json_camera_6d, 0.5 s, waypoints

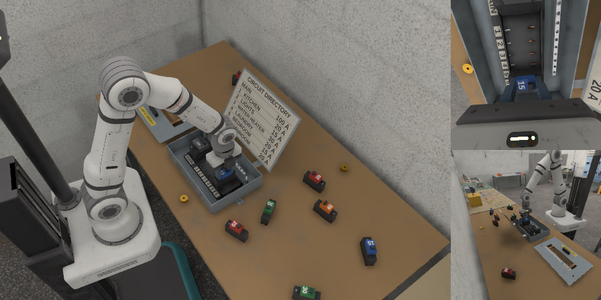R -2 77 1326, 2 61 79, 83 -45 33, 39. Base. Camera 2019, -2 -61 -79
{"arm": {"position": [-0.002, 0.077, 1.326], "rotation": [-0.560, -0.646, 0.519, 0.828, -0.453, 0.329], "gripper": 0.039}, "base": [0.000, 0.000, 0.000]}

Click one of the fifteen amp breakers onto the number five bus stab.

{"arm": {"position": [-0.002, 0.074, 1.325], "rotation": [-0.560, -0.646, 0.519, 0.828, -0.454, 0.329], "gripper": 0.050}, "base": [0.000, 0.000, 0.000]}
